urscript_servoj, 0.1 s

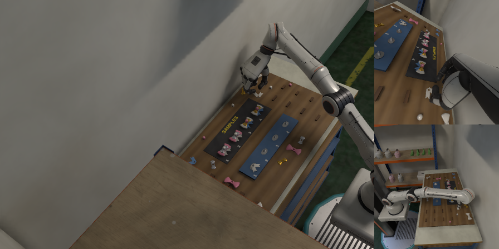R joints 20 58 23 -6 126 -129, 743 -112 899, -6 3 -100, 31 95 1, 5, tips 24 48 155, 25 86 156, 9 61 105, -14 57 94, -31 56 85. Torso joints 318. Base. Camera 72 996 2332, 45 -42 -79, -78 -62 -12
servoj([0.3575, 1.0205, 0.4049, -0.1121, 2.2053, -2.2538])
rq_move(246)
set_thumb([0.024, 0.048, 0.155])
set_index([0.025, 0.086, 0.156])
set_middle([0.009, 0.061, 0.105])
set_ring([-0.014, 0.057, 0.094])
set_little([-0.031, 0.056, 0.085])
set_torso([0.318])
set_base([0.000, 0.000, 0.0000])

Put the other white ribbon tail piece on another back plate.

servoj([0.3675, 1.1422, 0.2068, -0.1470, 2.2656, -2.2309])
set_middle([0.009, 0.061, 0.106])
set_little([-0.030, 0.056, 0.085])
set_base([0.000, 0.000, 0.0001])
